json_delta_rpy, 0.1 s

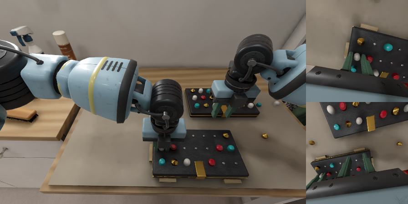R 480 -226 117, 0 0 -100, 0 -100 0, 34. L 393 -28 57, 0 0 -100, -2 -100 0, 25. Base. Head 0 46. Camera 184 0 477, 70 0 -72, 0 -100 0

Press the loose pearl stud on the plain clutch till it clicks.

{"left": {"position": {"x": 0.1, "y": -0.1, "z": 1.9}, "grip": 0.30}}
